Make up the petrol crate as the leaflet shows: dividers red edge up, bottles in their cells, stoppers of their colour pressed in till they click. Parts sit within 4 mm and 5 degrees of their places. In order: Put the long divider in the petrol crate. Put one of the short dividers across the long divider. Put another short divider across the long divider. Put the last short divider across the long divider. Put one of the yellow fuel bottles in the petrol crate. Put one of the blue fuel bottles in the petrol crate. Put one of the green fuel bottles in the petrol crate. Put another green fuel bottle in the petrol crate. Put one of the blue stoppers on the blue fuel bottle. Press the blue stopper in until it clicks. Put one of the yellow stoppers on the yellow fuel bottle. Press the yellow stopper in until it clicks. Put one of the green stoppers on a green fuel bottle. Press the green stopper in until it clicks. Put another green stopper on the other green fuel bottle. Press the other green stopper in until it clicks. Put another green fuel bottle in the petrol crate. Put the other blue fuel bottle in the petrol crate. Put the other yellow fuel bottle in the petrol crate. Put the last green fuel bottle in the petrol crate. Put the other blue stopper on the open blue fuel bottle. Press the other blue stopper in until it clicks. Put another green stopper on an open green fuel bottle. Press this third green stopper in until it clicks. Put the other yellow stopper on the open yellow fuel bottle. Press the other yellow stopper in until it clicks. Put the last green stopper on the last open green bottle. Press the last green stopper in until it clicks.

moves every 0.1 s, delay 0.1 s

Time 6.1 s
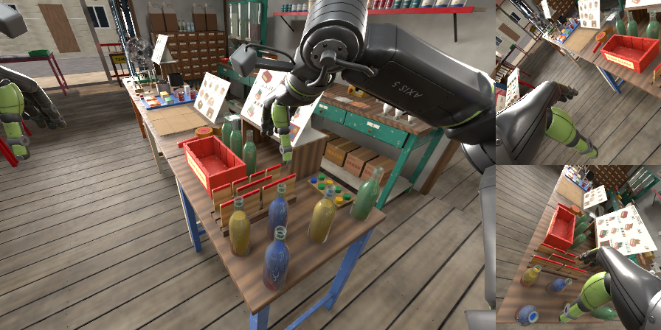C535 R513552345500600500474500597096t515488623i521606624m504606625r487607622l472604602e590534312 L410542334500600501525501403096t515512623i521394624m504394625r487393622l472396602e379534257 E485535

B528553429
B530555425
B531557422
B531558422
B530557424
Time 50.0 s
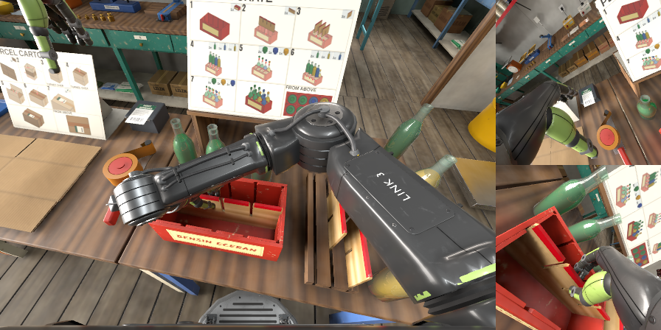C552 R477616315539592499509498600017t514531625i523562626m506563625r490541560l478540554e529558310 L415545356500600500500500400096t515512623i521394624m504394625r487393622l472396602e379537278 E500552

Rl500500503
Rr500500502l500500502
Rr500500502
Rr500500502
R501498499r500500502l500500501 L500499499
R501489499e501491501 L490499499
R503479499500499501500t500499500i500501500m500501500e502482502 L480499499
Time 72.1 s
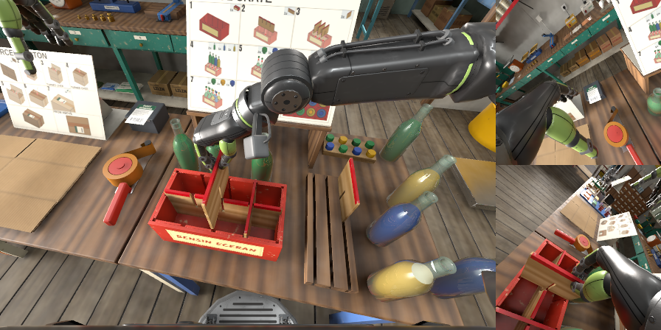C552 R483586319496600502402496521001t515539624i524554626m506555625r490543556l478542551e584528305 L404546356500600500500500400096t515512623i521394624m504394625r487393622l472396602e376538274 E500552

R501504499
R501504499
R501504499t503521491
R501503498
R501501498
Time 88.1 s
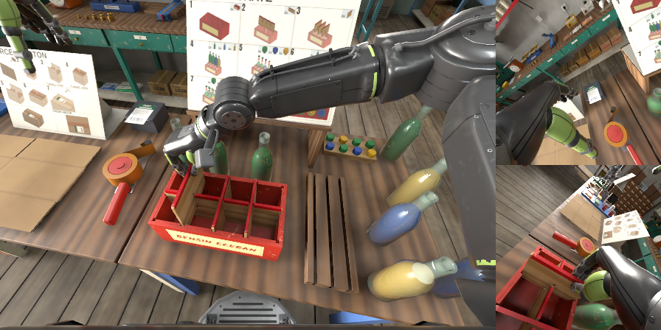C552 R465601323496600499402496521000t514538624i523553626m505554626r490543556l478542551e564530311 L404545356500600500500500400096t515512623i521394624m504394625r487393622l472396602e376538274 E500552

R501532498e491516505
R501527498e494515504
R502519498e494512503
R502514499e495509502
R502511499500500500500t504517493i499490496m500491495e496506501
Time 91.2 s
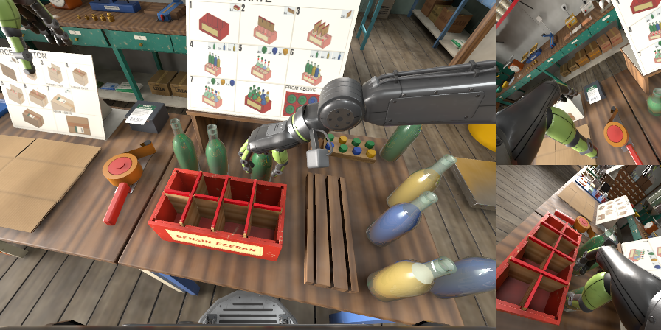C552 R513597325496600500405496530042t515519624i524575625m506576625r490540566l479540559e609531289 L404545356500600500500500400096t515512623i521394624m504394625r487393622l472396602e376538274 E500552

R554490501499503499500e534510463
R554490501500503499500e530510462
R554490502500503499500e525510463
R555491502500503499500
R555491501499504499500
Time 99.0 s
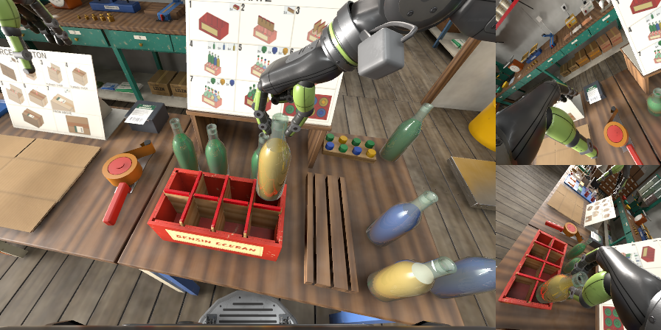C552 R512560318501600499408501539019t515529624i524563625m507562625r490542556l478542551e606518285 L404545356500600500500500400096t515512623i521394624m504394625r487393622l472396602e376538274 E500552

hold
hold
R502497498
hold
hold
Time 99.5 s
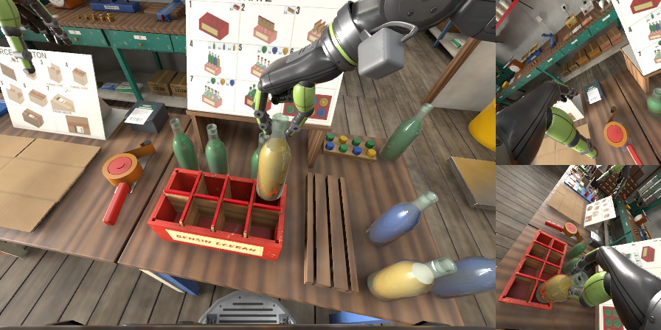C552 R512560318501600499408501539019t515529624i524563625m507562625r490542556l478542551e607518285 L404545356500600500500500400096t515512623i521394624m504394625r487393622l472396602e376538274 E500552

hold
R501498499
R500500499
R499501499
R499501499
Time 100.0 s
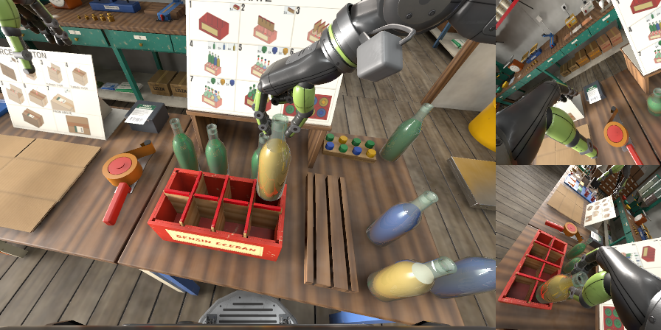C552 R512561318501600499408501539019t515529624i524563625m507562625r490542556l478542551e606518286 L404545356500600500500500400096t515512623i521394624m504394625r487393622l472396602e376538274 E500552

R500501499
R500501499
R500502499
R500502499
R501503499
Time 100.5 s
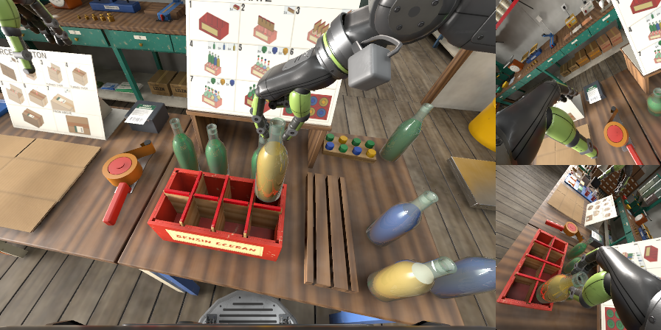C552 R511563318501600499408501539019t515529624i524563625m507562625r490542556l478542551e606519286 L404545356500600500500500400096t515512623i521394624m504394625r487393622l472396602e376538274 E500552

R501503498
R501502498
R501502499
R501503499
R501503499
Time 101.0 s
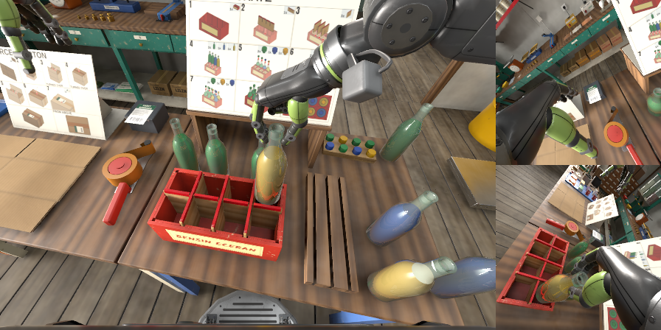C552 R511566318501600499408501539019t515529624i524563625m507562625r490542556l478542551e606520287 L404545356500600500500500400096t515512623i521394624m504394625r487393622l472396602e376538274 E500552

R501502499
R501503498
R501503498
R501503498
R501501499
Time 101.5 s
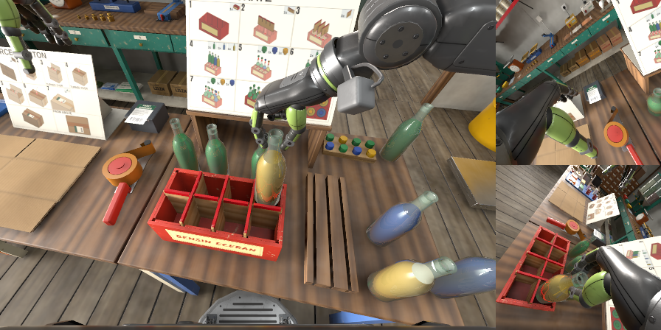C552 R511569318501600499408501539019t515529624i524563625m507562625r490542556l478542551e607522287 L404545356500600500500500400096t515512623i521394624m504394625r487393622l472396602e376538274 E500552

R501499499
hold
hold
R501507498e501501500
R502518498501499501500e502506501
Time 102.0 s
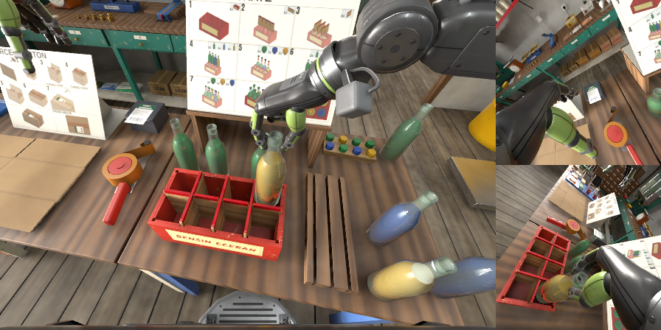C552 R511571318501600499408501539019t515529624i524563625m507562625r490542556l478542551e607522287 L404545356500600500500500400096t515512623i521394624m504394625r487393622l472396602e376538274 E500552

R502527498e502511504
R502533498e501514506
R502534498500500501500e501514505
R502529498
R501521498
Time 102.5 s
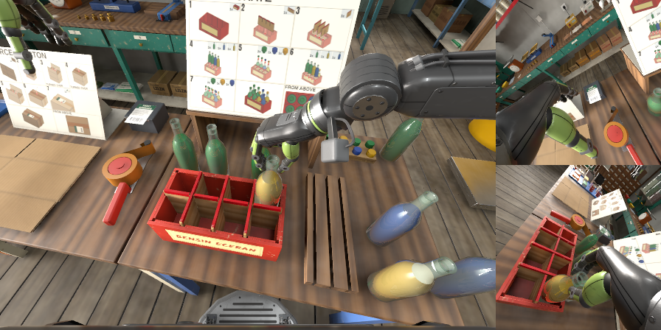C552 R512589318499600500407499538019t515529624i524563625m507562625r490542556l478542551e608529290 L404545356500600500500500400096t515512623i521394624m504394625r487393622l472396602e376538274 E500552

R501514498
R501510498
R501509499t502520494i498491498m499492497r500501500
Rt501507498i499497499m500497499
R501500498t500499500i500501500m500501500r500499500
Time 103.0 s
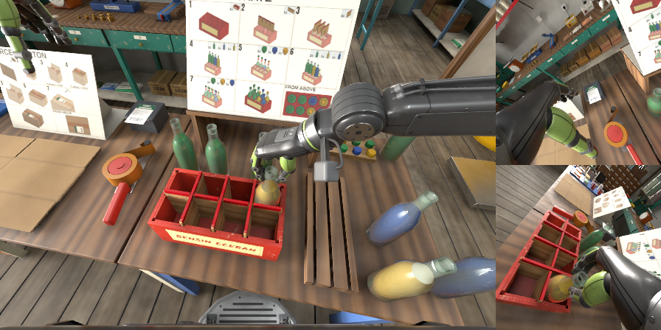C552 R512596319499600500407499538019t515529624i524564626m506563625r490543556l478542551e607532291 L404545356500600500500500400096t515512623i521394624m504394625r487393622l472396602e376538274 E500552

Rt500496500i500503500m501503500r500499500
Rt500495500i500504500m500505500
Rt500491500i500510500m500510500r500500503l500499503
Rt500494500i500507499m500510499r500499503
Rt500497500i500504500m500505500r500499507l501498506
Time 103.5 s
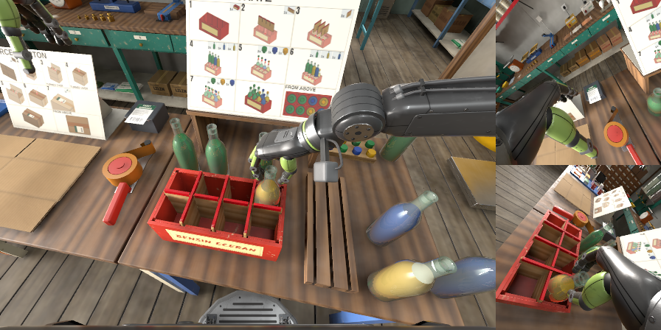C552 R512596318499600500407499538038t515520624i524573625m507573625r490541558l478541553e607532291 L404545357500600500500500400096t515512623i521394624m504394625r487393622l472396602e376538274 E500552

Rl501499503
hold
Rm500499500r500500502l500500502
Rr500500502l500500503
Rr500500502l500500502
Rl500500502
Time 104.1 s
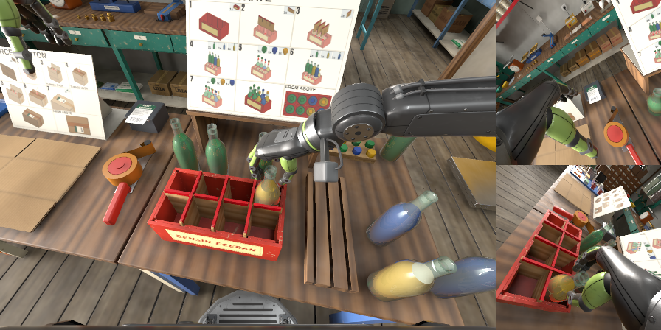C552 R512596318499600500407499538038t515520624i524573626m507574625r490540565l478539558e607532291 L404545357500600500500500400096t515512623i521394624m504394625r487393622l472396602e376538274 E500552

hold
R501497499
R501488499
R502477499t500498500i500502500m500502500
R506472498e505488491
R513474497500501500500e510490486
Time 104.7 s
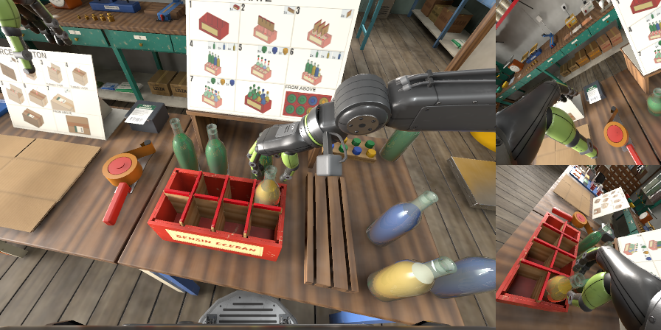C552 R512589318499600500407499538040t515519624i524574626m507575625r490540566l478539560e609529289 L404545357500600500500500400096t515512623i521394624m504394625r487393622l472396602e376538274 E500552

R526479494500503501500e520498476
R539486492500505500500
R547490491500507500500
R549493490500508500500
R550495490500508500500
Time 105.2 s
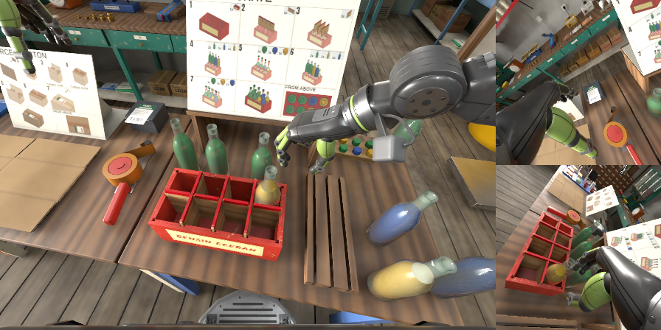C552 R530581315498600501411498546042t515518624i524575626m507576625r490540566l478539560e624533270 L404545357500600500500500400096t515512623i521394624m504394625r487393622l472396602e376538274 E500552

R550496491500507499500
R550498491499507499500
R549499490499508499500
R550499490500508499500
R550499490500508499500
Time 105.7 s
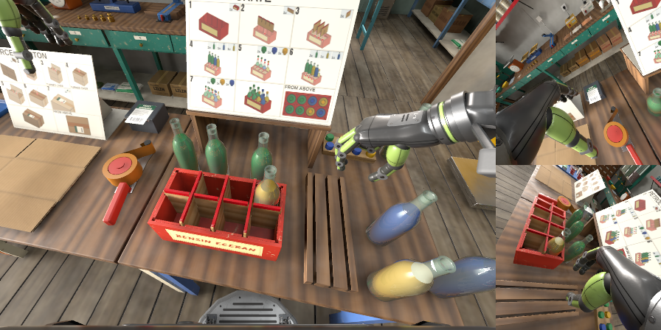C552 R557580310499600501419498559042t515518624i524575626m507576625r490540566l478539560e633547243 L404545357500600500500500400096t515512623i521394624m504394625r487393622l472396602e376538274 E500552

R550500491499508499500
R549501491499508499500e498523467
R548504491499507499500
R544507492500506499500
R533510494500504499500
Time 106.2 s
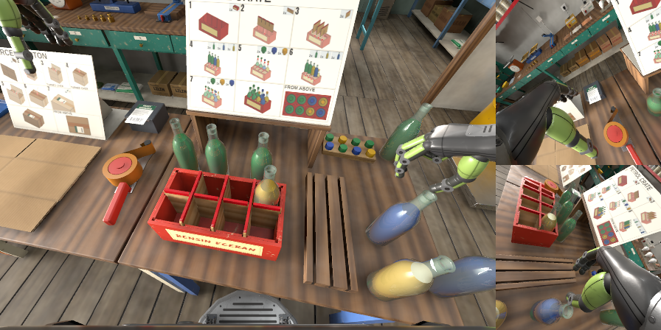C552 R584581306499600500428499569042t515518624i524575626m507576625r490540566l478539560e632559224 L404545357500600500500500400096t515512623i521394624m504394625r487393622l472396602e376538275 E500552

R520511496
R509507497
hold
hold
hold
